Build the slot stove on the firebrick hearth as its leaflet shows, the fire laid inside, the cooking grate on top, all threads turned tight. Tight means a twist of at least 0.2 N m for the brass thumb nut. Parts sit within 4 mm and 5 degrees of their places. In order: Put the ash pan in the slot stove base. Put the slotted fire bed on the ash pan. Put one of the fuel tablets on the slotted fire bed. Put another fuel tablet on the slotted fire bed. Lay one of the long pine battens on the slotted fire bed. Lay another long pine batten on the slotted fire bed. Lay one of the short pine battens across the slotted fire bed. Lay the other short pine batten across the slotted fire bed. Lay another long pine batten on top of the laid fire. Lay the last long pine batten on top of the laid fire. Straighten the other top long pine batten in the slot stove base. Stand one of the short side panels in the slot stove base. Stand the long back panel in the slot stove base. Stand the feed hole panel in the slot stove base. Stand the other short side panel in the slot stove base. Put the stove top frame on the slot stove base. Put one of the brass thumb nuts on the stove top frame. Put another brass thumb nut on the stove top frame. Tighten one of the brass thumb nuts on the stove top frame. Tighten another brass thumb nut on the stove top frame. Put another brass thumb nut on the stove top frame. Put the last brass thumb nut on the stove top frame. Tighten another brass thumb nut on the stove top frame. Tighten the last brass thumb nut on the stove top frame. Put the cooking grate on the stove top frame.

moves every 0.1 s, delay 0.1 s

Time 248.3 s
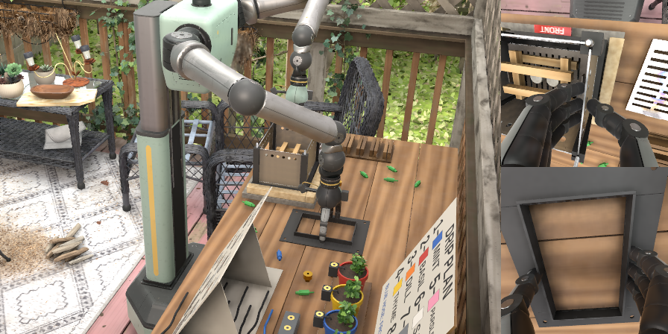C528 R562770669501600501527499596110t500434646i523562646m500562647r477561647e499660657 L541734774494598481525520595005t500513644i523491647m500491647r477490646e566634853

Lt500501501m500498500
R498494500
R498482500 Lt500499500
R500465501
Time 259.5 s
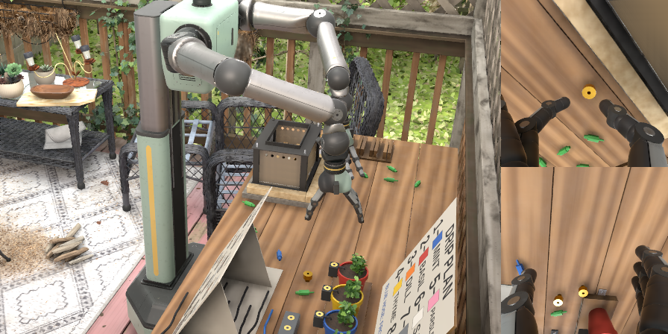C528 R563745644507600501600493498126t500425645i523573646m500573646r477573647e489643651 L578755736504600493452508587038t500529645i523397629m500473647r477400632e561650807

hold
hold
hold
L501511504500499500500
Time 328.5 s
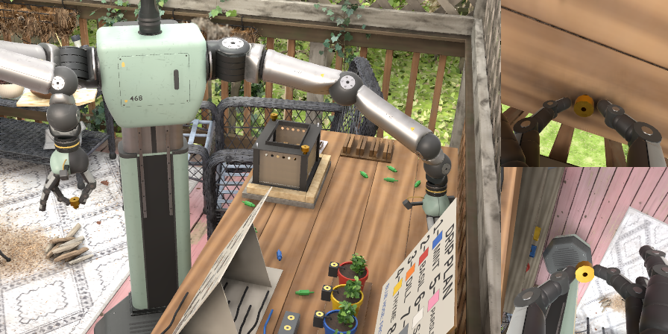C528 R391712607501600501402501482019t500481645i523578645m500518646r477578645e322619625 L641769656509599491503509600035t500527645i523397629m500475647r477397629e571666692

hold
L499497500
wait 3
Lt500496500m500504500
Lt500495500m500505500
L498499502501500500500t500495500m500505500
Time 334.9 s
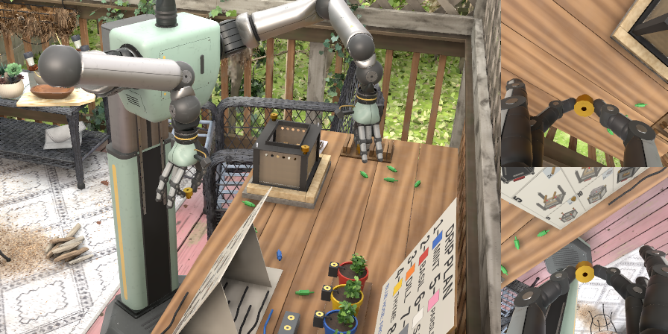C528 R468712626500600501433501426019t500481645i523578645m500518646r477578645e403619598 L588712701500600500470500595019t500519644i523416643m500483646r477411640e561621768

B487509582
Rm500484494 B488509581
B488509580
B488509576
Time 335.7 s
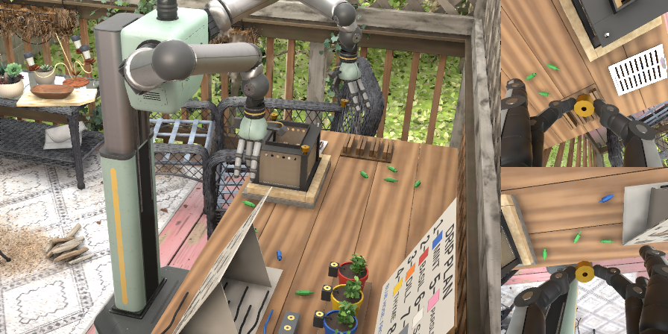C528 R507712666500600501473501404019t500481645i523578645m500518646r477578645e461619612 L582712787500600499431500572019t500519644i523416643m500483646r477411640e528621834

B492506553
B493505546
B494505539
B495504533
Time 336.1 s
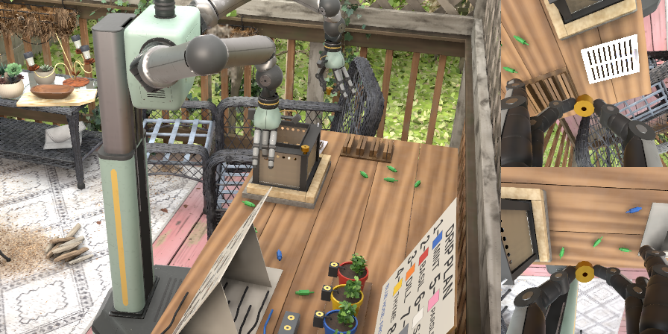C528 R515712680499600501486501401019t500481645i523578645m500518646r477578645e474619620 L573712810500600500422500563019t500519644i523416643m500483646r477411640e515621848

B497503525
B498502517
B499501509
hold
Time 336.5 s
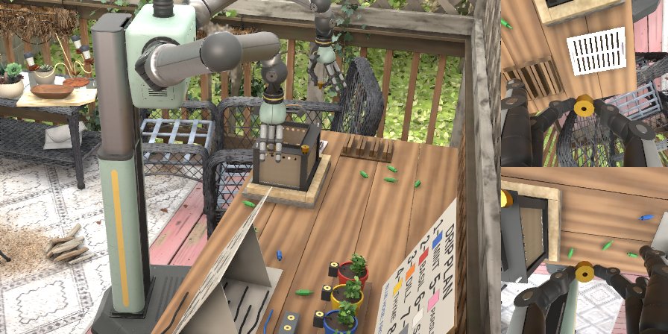C528 R518712688499600501493501400019t500481645i523578645m500518646r477578645e484619626 L567712822500600499418500557019t500519644i523416643m500483646r477411640e504621857

hold
hold
hold
hold
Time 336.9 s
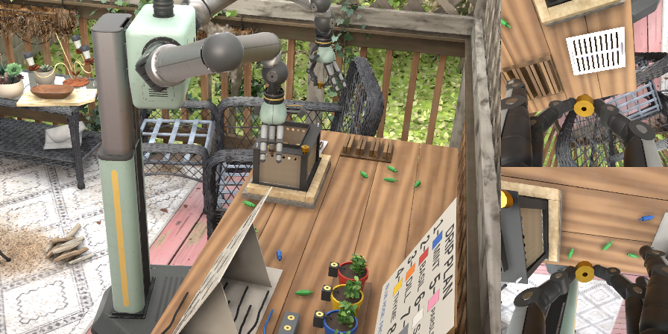C528 R518712688499600501493501400019t500481645i523578645m500518646r477578645e483619626 L567712821500600500418500557019t500519644i523416643m500483646r477411640e505621857

R496500511500492499500 L497500486500500499500
R493501522499482499500 L495501470501499498500
R490502530498475498500 L494503458501498497500
R489502536498471498500 L493504451501498497500
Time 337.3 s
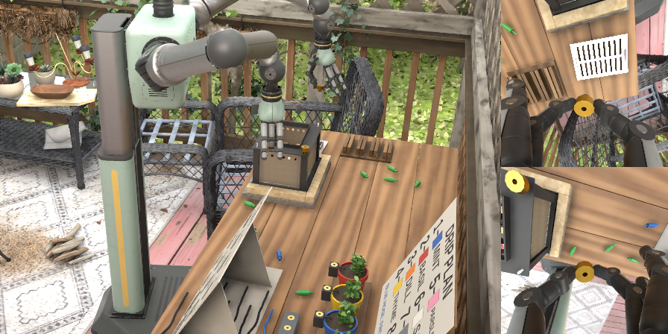C528 R517712694501600500510500401019t500481645i523578645m500518646r477578645e486618629 L566712813502600501417501556019t500519644i523416643m500483646r477411640e506621855

R488503539498469498500e525488534 L493503448501498497500e515498473
R488503540498468498500e524488538 L492503447500499497500e516497470
R487502538498469499500e523490539 L492503448500499496500e515500468
R488502538498470499500e521492540 L492503450500498496500e515502466
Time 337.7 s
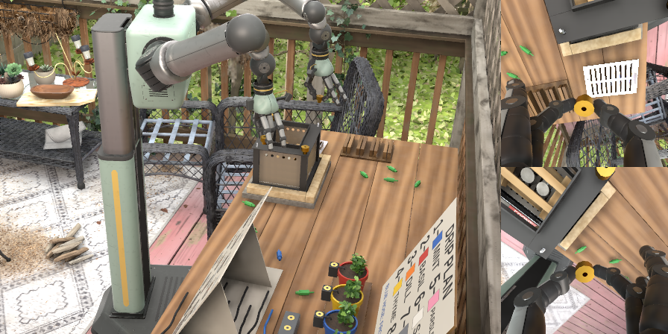C528 R511714713504600497559495419019t500481645i523578645m500518646r477578645e500611648 L563714787507600502416505554019t500519644i523416643m500483646r477411640e514620841

R490502533498474499500 L494502455500498497500e513502467
R491501528498478499500 L494502461500499498500e511502470
R493501521499483499500 L495502470500499498500
R495500515499488500500 L497501480
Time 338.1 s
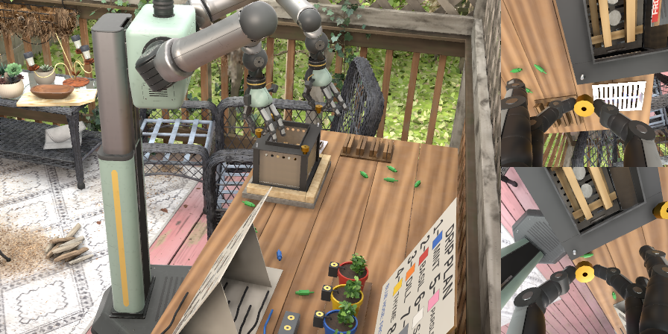C528 R508715725507600496582492444019t500481645i523578645m500518646r477578645e506608663 L562716771511599503415508552019t500519644i523416643m500483646r477411640e518621829

R496500507500494500500 L498500490500500499500
R498499502
L498499500
hold
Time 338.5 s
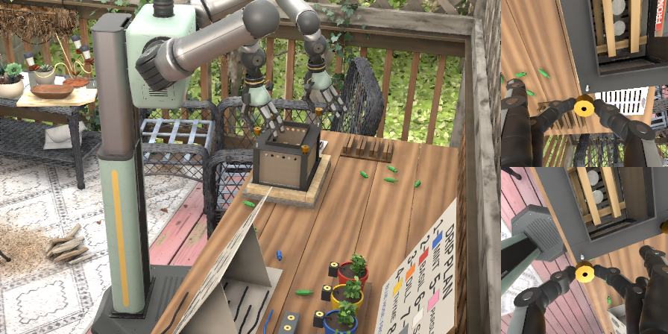C528 R508715727507600496585492448019t500481645i523578645m500518646r477578645e506608665 L561716768512599503415508552019t500519644i523416643m500483646r477411640e519621827

hold
hold
L499499501
L499500502
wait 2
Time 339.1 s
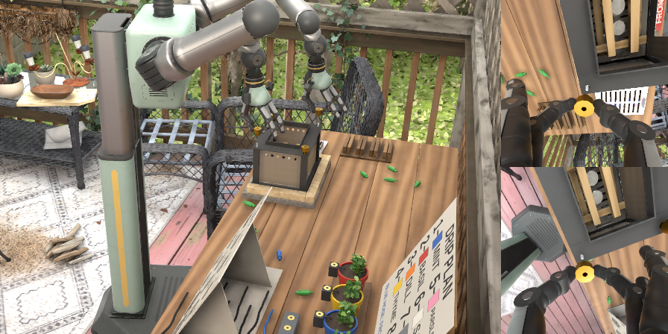C528 R508715727507600497585492448019t500481645i523578645m500518646r477578645e506608664 L561716768512599503415509552019t500519644i523416643m500483646r477411640e519621827

hold
R499501500 L498500500
R499503500499500500500 L498502500
R498504500 L499504500
R498504501 L499505500
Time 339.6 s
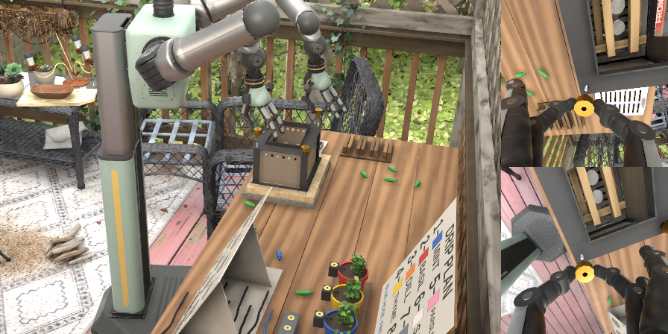C528 R508716726507600496585492448019t500481645i523578645m500518646r477578645e507609665 L561717768512599503415509552019t500519644i523416643m500483646r477411640e519621827

R499505501 L499505500
R499505500 L499505500
R499504500 L499504500
R499504500 L499504500
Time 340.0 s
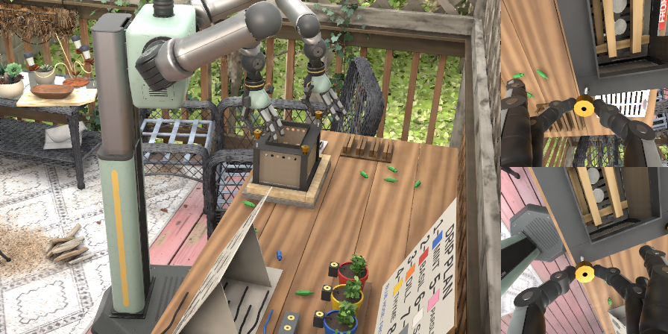C528 R508718727507600496585492448019t500481645i523578645m500518646r477578645e508610666 L561719768512599503415509552019t500519644i523416643m500483646r477411640e519623827

R499505500499499500500 L499505500
R498505500 L499505500
R498505500500500500500 L499505501
R498504500 L499504501
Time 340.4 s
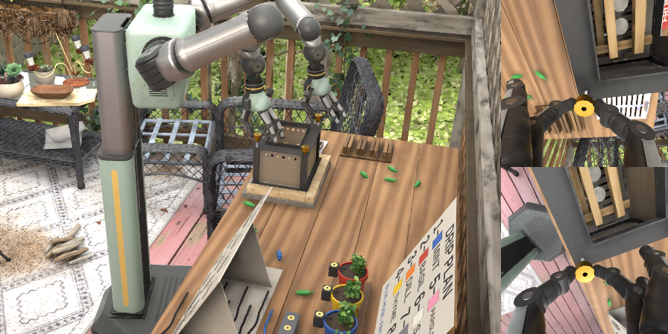C528 R508720727507600495586491449019t500481645i523578645m500518646r477578645e509612667 L561722768512599503415508552019t500519644i523416643m500483646r477411640e520624827

R499503499 L499502501
R499501499 L499501501
R498501499 L499501501
R498502499 L499502501
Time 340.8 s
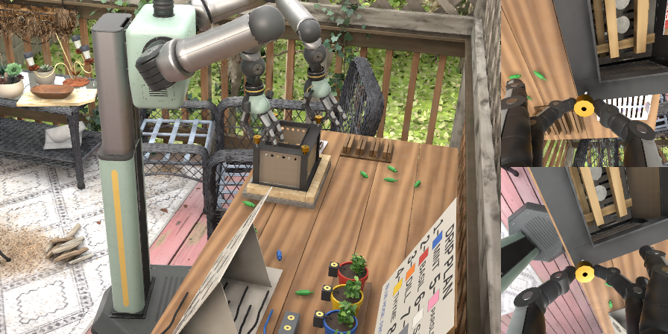C528 R507722726507600495585492449019t500481645i523578645m500518646r477578645e510613667 L562724769512599503415509552019t500519644i523416643m500483646r477411640e520626827

R499502500 L499502500
R499503500 L499503499
R499504500 L499504499
R499503500 L499503500
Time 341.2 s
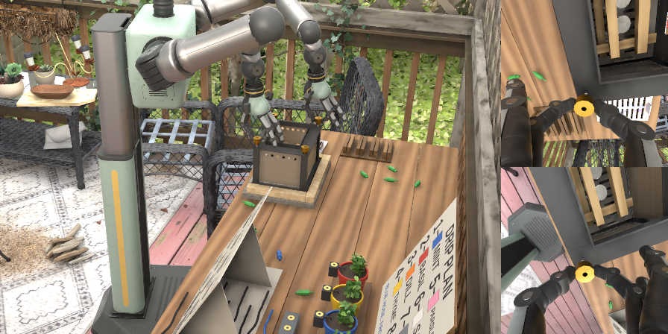C528 R507723726507600495585492449019t500481645i523578645m500518646r477578645e510614667 L562725769512599503415509552019t500519644i523416643m500483646r477411640e520626827

R499501500
R499499500 L499499500
Rt500510497m500483493
hold
hold
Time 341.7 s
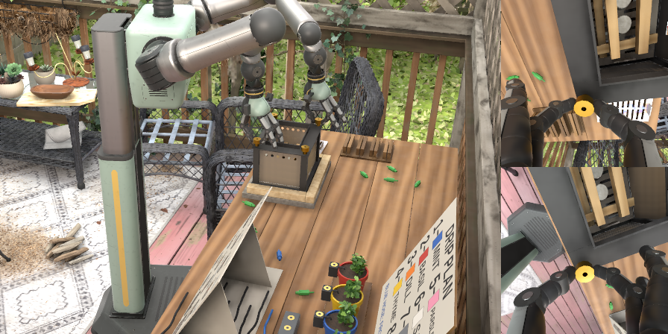C528 R507724726507600495585492449019t500481645i523578645m500517646r477578645e511615668 L562725769512599503415509552019t500519644i523416643m500482646r477411640e521627827

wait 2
L499500501t500491497i500497498m500514496
Lt500497499i500499499m500504499
Lt500501500i500499500m500499500
Rt500509497m500484494 L499501500
Lt500501500i500498499
L499500500t500501500m500500499
L500498500498500501500t500504500i500496498m500497500r500498498
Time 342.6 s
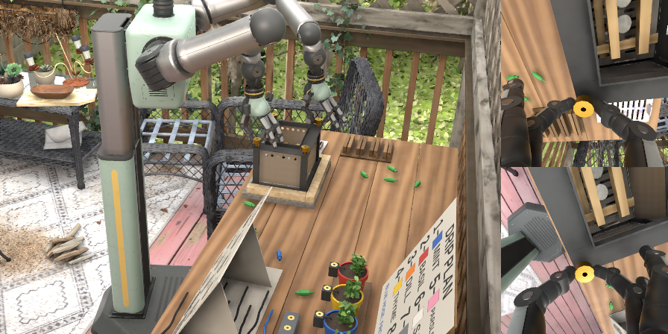C528 R507724726507600495585492449019t500481645i523578645m500517646r477578645e511615668 L562726769512599503415509552022t500521644i523415643m500481646r477411640e521627827

L501496501495500502500t500506500i500491494m500494500r500494495
L501497501495500503500t500507500i500490493r500492494
Rm500485494 L500498501496500502500t500504500i500487490r500490492
L499499499498500501500i500491493r500492494
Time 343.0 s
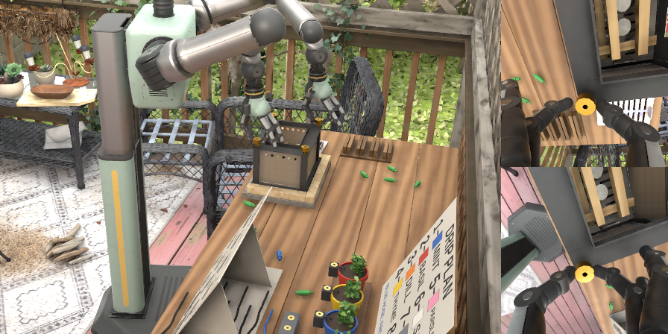C528 R507724726507600495585492449019t500481645i523578645m500518646r477578645e511615668 L562725769508600497415509552033t500526645i523408638m500476646r477405635e520628831

Li500493494r500494495
Lt500499500i500493494
Lm500501500
L499499501t500496500m500504500
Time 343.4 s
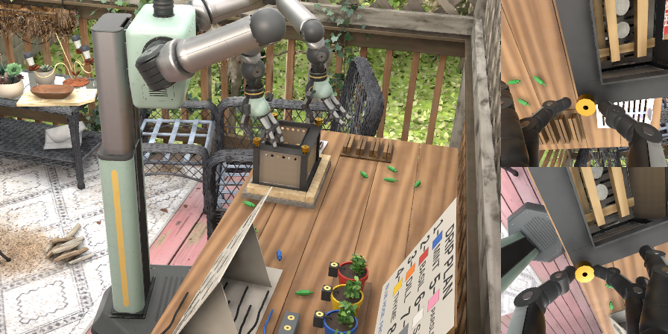C528 R507724726507600495585492449019t500481645i523578645m500518646r477578645e511615668 L562725769508600496415509551035t500527645i523402633m500475646r477399630e520628831

Lt500496500r500498498
Lt500496500m500504500
Lt500496500m500504500
Lt500496500m500504500
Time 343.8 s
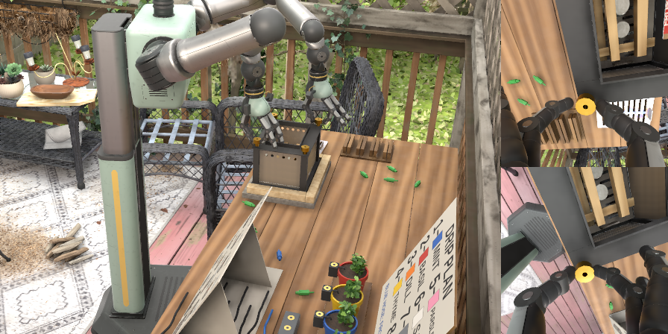C528 R507724726507600495585492449019t500481645i523578645m500518646r477578645e511615668 L562725769508600496415509551027t500523645i523399630m500479646r477400631e520628831

Lt500500501m500500501
Lt500493498i500500499m500510497r500499499
Lt500484493i500503502m500524489r500502501
Lt500476489i500506505m500534481r500505504
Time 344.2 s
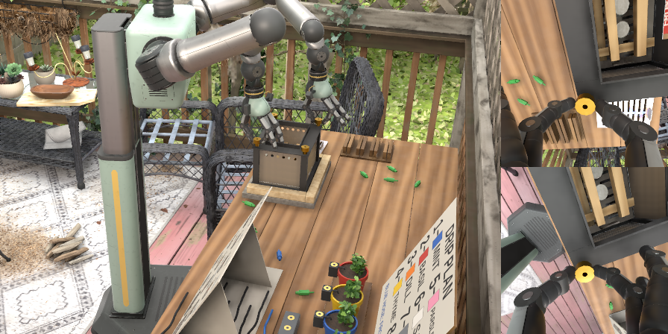C528 R507724726507600495585492449019t500481645i523578645m500518646r477578645e511615668 L562725769508600496415509551023t500522645i523399631m500482646r477400632e520628831

Lt500482492i500507505m500524488r500507505
Lt500481493i500505504m500525488r500505504
Lt500480492i500503502m500526487r500503502
Li500501501m500527487
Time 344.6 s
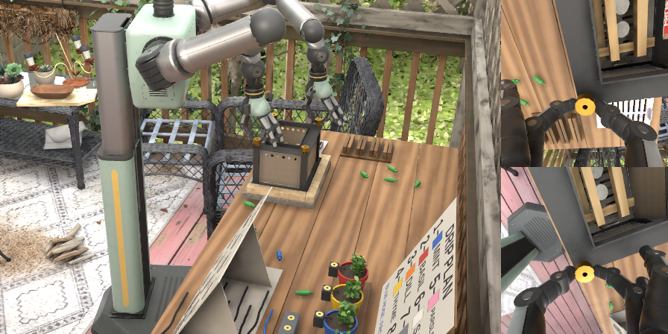C528 R507724726507600495585492449019t500481645i523578645m500518646r477578645e511615668 L562725769508600496415509551018t500520644i523410639m500484645r477410639e520628831

hold
R499499500500496500500 L499498499500496501500i500501501m500526487r500502501
R499500500501476500500 L499499500498476505500t500481492r500503502
R499500499502462499500 L500499500496462509500m500526488r500504502
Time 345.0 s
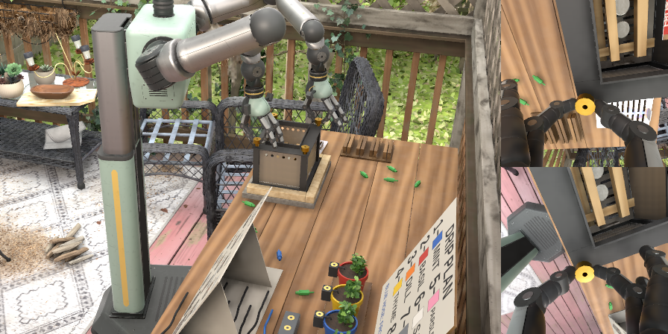C528 R507724726507600496589492455019t500481645i523578645m500518646r477578645e510615666 L562725769506600497411507545018t500520644i523411640m500484645r477411640e521630831

R499500499506491498500 L500499500497493509500e502505497
R498501498509531499500t500511496m500483493 L500500500497534506500
R498501496511552500500m500483493e496509480 L500500499495553504500t500482493m500525488r500504502
R497501497512557501500t500511496m500482493e495508481 L500499500493558503500e502490485
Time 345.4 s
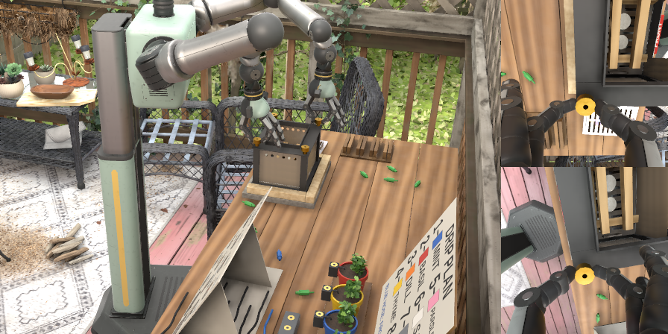C528 R508724727510599505585494448019t500481645i523578645m500518646r477578645e509617658 L562725769494600492415499553018t500520644i523412641m500484645r477415642e521630828

R497500498511557503500t500512496 L499499500493558500500m500524489r500504502
R496500498509558505500t500513495m500481492 L498499500493558496500r500503501
R496501499507557506500e501504498 L498499500493558494500r500503501e497486490
R496500501507557506500e501502500 L498499501493558494500r500503501
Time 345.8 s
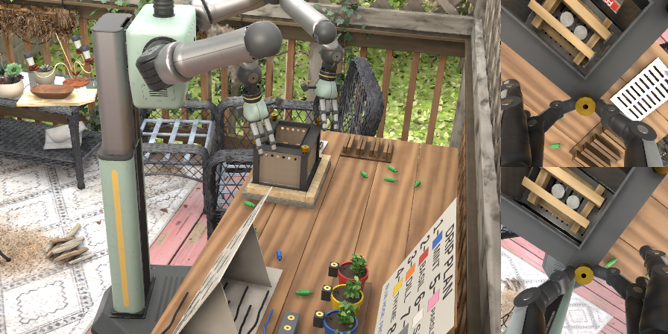C528 R508724726512599510517508402019t500480645i523578645m500517645r477578645e508620655 L562725769487599491486508599018t500520644i523412641m500484645r477420644e520624824

R495500501507557506500t500515494m500481493e502504499 L498499501493557494500
R496500502508558506500t500516494m500479492e502505498 L498500500493558494500t500484494m500523489
R496500502508556506500t500517493e500503498 L498500500493557495500t500486495m500523490
R496500503508555505500 L498499501492556495500t500487495m500522490e499495494
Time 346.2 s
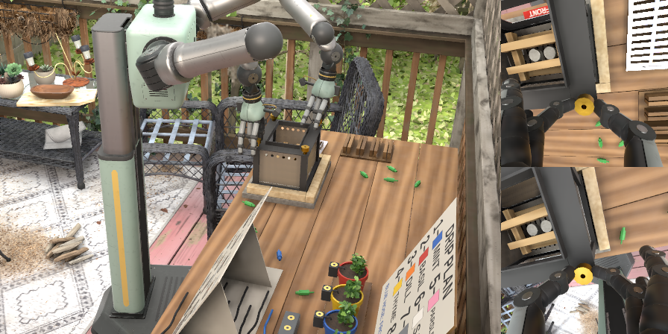C528 R508724725512599509447514416019t500480645i523578645m500516645r477578645e508620655 L562725769488599491557514581018t500519644i523412641m500483646r477422645e519619821

R497500504508555505500 L498500501492555495500m500521490e501502499
R497500504507554505500 L498500501493554495500t500488496m500520491e501503499
R498499504507554505500m500480493 L498500501493555494500e501501497
R498499504507554505500 L499500501493554495500e501502498
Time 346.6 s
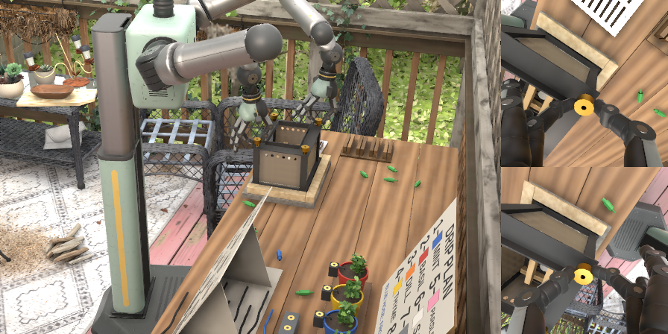C528 R507725725511599509401512493019t500480645i523578645m500516644r477578645e508621654 L562725769488599491599512500018t500519644i523412641m500483646r477422645e518617820

R499499504508555504500 L499500502493555495500e501502498
R500499504507554504500 L499500502493554495500e501501498
R500500504507554505500t500516494m500481493 L500500501493554495500e501502498
R501500504507555505500 L500500501493555494500e501503499
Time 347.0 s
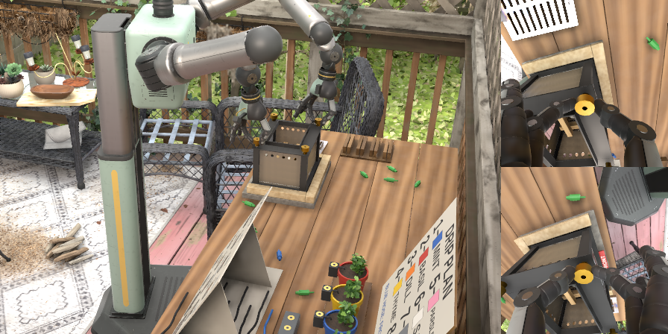C528 R507725726511599509426502567019t500480645i523578645m500516645r477578645e509623654 L562725769487599491568502426018t500520644i523412641m500484646r477422645e518617820

R501499503507555505500t500514494m500483493 L500500501492556494500m500518492e501502500
R501500503507554505500m500483493 L501500501492555495500e501500498
R502500503507555505500t500513495m500483494 L501500500493555495500t500486494m500519492e501501498
R502499502507554504500m500483493 L500499500493554494500t500484494m500520492e501503500
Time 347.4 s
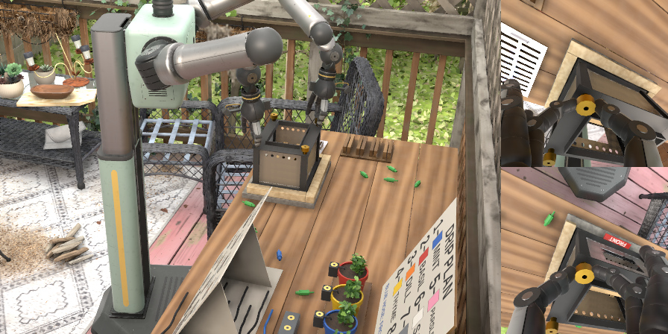C528 R506725726511599509497491600019t500481644i523578645m500517646r477578645e509624654 L562726769487599491491490401018t500521645i523412641m500485645r477422645e518617820

R502500501507555504500t500515495m500480492 L500499500492555494500t500482493m500521491
R502500501507555505500t500514495 L500499499492556495500
R502499500507549504500t500508497m500487495 L500499499494549496500t500489496m500513496
R502499500504527502500t500501499m500498499 L499498499496526498500t500498499m500502500
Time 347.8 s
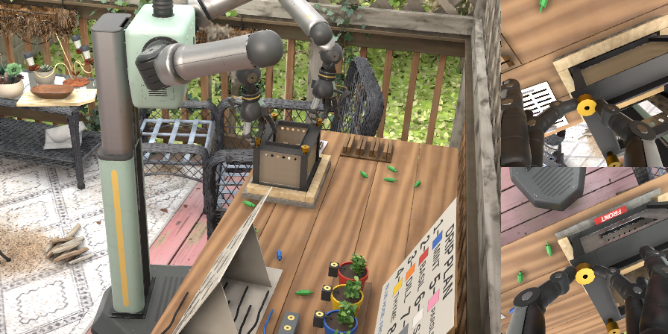C528 R507725727511599509570486570019t500481644i523578645m500517646r477578645e510626653 L562726769488599491421485441018t500521645i523412641m500485644r477422645e517613817

R501498500500501500500t500499500m500501500e499497499 L499497500499500500500t500500499i500499500m500499501
R501497500497473497500t500499500e498494500 L499497500503472503500t500501500e504511509
R500497500495454495500 L499497500506453505500m500500499e508521515
R500498500494447494500t500499500m500501500 L499498500507446505500t500501500m500500499e510528517
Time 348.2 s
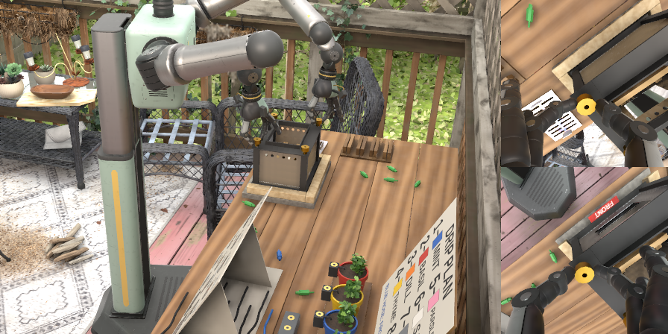C528 R507724726511599510560485579024t500478645i523578645m500519647r477578645e509624653 L562725769488599491430485430023t500523645i523413641m500482646r477422645e518617820

R500499500493446494500t500498500m500503500 L498499501507446505500t500502500i500501501m500499499
R498499501493446494500 L497500501506446505500i500500501
R497499501493445494500 L497500501507446505500i500501501
R498500500493446495500t500499499e499497501 L498499500507446506500
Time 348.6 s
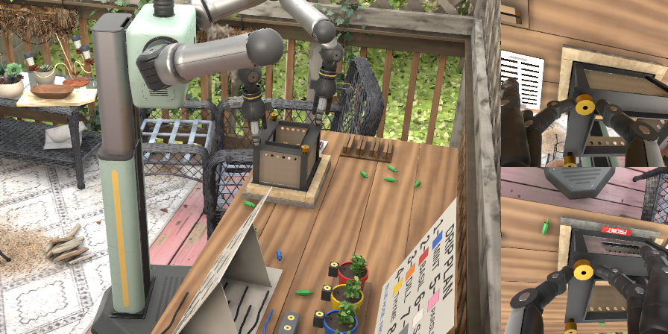C528 R507724726512599510493491599027t500476645i523578645m500521647r477578645e509624653 L562725769488599491494490401026t500524645i523412641m500481645r477422645e520624825

R499500500493446495500 L499499500507446506500e503511500
R499499500493446495500i500505498r500504498 L499499500507446505500
R498499500493446495500t500500501i500513493m500501500r500514492 L498499499507446505500i500496497m500499500r500494497
R499500500493446494500i500514492r500515491 L498500500507446506500i500493495m500498501r500488494e502506499
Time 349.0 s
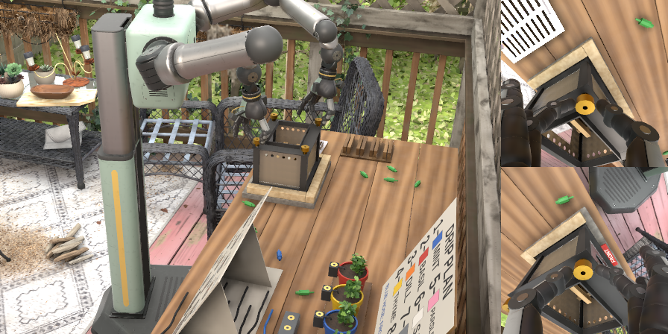C528 R507724726511599510417504556029t500476644i523580644m500522647r477580644e509622654 L562724769488599491575503434027t500525645i523413641m500480645r477422645e522630827

R499500500494446494500t500499501i500514492m500501500r500515491 L499499500507446505500e501501497
R499499500494447495500i500512492r500512491 L499499499507447505500i500492494m500498501r500488493e501502497
R498499499493446495500i500510492r500509493 L498499499507446505500m500498501r500489492e501501497
R499499500493446494500r500506495 L498499500507446505500r500490492e500499498
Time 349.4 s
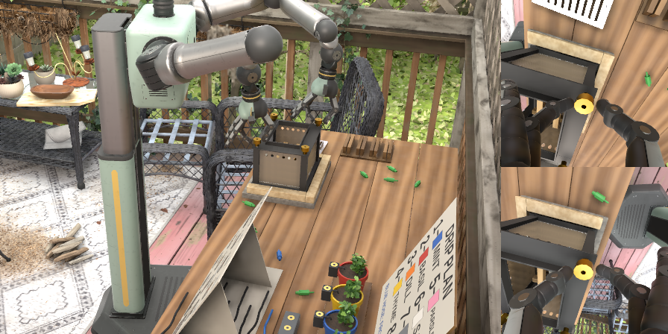C528 R507724726511599510404513477030t500475645i523597634m500523647r477597634e508621654 L562725769487599491598513511029t500525645i523408638m500479646r477408638e522631827

R499499500493447494500 L499499500506447505500i500490492r500492494e501501497
R499500500493446495500i500502498r500502498 L499500500506446506500r500495496e501501497
R499500500493446495500 L499499500507446506500m500499500r500497497e501502497
R500499500493447495500i500502498 L499499500507447505500e501500496
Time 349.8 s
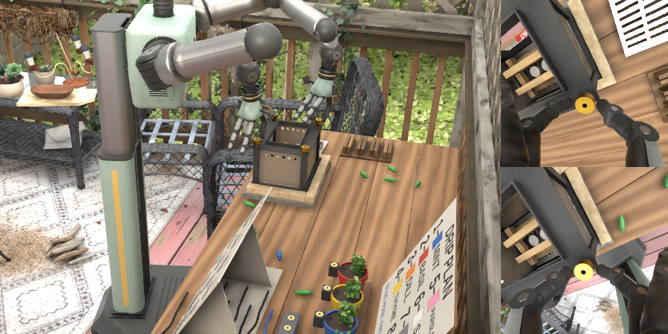C528 R507724726512599510443515419031t500475645i523597634m500523647r477602630e508620654 L562725769487599491566515573030t500525645i523402633m500477646r477399631e522630827

R499499500493445495500 L499499500507446505500i500498498r500499499
R499499500494445495500i500504497e498497500 L499499500507446505500e500501497
R499500500494446494500 L499500501507446505500e500499498
R500499500493446494500 L499499500507446505500i500498498e500499498
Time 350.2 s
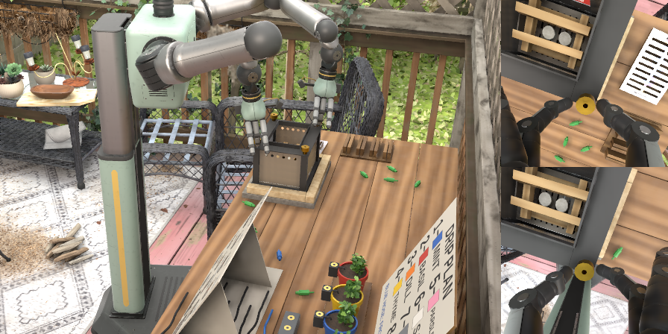C528 R507724726511599510521507402031t500475645i523595635m500523647r477602629e508619655 L562725769487599491492508599031t500525645i523399630m500477646r477398629e522631827

R499499501493447495500i500504496 L499500500506446505500e501503499
R499500501493447495500i500504496 L499500501506447505500e501502498
R499501501493446495500t500503500m500497500 L499501501506446506500t500496499i500498498m500502500e501503499
R499501501493445495500t500505500m500495500 L499501501507445506500t500494499m500505500e501503498
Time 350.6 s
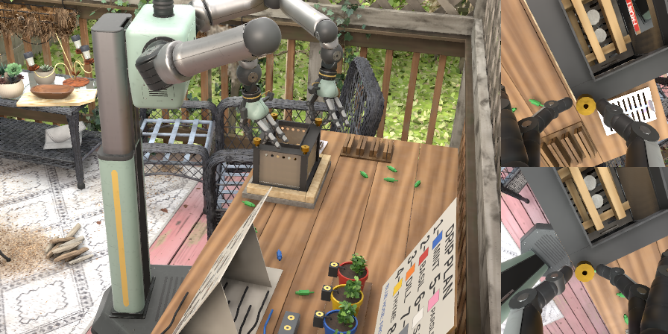C528 R507724726512599510585495447031t500475645i523599633m500523647r477603629e507617656 L562725769488599491423496563031t500525645i523399631m500477646r477398629e522631827

R499500500495454496500t500505500m500495500 L499501501506454505500
R499500500497475497500t500502499m500498499 L499500500503475502500t500499500m500505500
Rt500509497i500502498m500486495r500497503 Lt500495499i500498498m500506498r500501501
Rt500516494i500499501m500475489r500494505 Lt500487495i500501500m500518492r500505504
